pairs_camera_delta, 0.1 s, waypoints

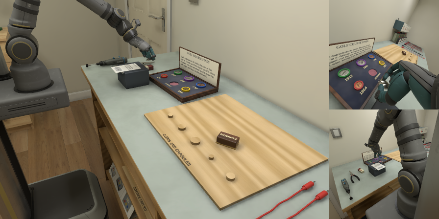R -60 -214 1057, 33 66 68, 62 39 -68, 8, tips 14 24 91, 15 53 92, 5 37 55. Base. Camera 456, 0 -87 -50

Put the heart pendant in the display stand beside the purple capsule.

position x=+78 y=+51 z=+3 rotation rx=+0.2 ry=-2.7 rz=-2.0 grip=-8 thumb thumb_x=+0 thumb_y=+1 thumb_z=-1 index index_x=+0 index_y=-3 index_z=-1 middle middle_x=+0 middle_y=+0 middle_z=+0 | base forward=+0 left=+1 turn_left=+0.0
